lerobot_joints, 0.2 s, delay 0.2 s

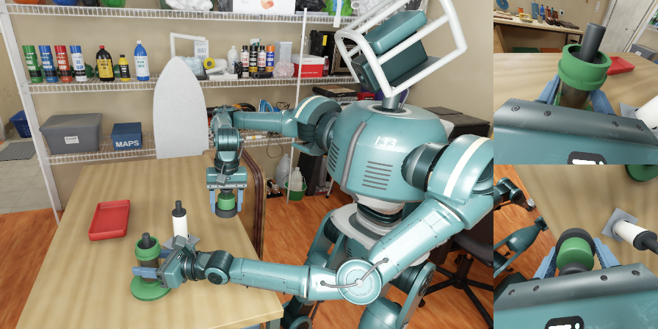R joints 77 63 -75 128 -93 96 1, 358 -238 143, 1 0 -100, 89 -45 1, 64. L joints 48 -10 -61 49 -138 7 -6, 607 -225 72, 62 -76 -20, -78 -63 0, 55. Torso joints 432. Base. Camera 745 405 628, -53 -74 -42, -82 57 2
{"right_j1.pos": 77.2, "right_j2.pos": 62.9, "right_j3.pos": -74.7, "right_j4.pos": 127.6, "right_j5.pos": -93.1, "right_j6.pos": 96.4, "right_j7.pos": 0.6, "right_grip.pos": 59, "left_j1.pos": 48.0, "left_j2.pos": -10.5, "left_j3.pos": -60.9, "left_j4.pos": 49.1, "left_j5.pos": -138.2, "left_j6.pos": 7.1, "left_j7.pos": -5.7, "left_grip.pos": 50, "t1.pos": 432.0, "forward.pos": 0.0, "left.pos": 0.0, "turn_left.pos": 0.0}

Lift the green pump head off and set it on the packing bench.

{"right_j1.pos": 66.1, "right_j2.pos": 63.5, "right_j3.pos": -80.0, "right_j4.pos": 126.9, "right_j5.pos": -105.6, "right_j6.pos": 86.5, "right_j7.pos": 15.8, "right_grip.pos": 50, "left_j1.pos": 48.1, "left_j2.pos": -10.6, "left_j3.pos": -61.0, "left_j4.pos": 48.4, "left_j5.pos": -137.9, "left_j6.pos": 7.1, "left_j7.pos": -5.6, "left_grip.pos": 41, "t1.pos": 431.8, "forward.pos": -0.2, "left.pos": -0.1, "turn_left.pos": 0.0}
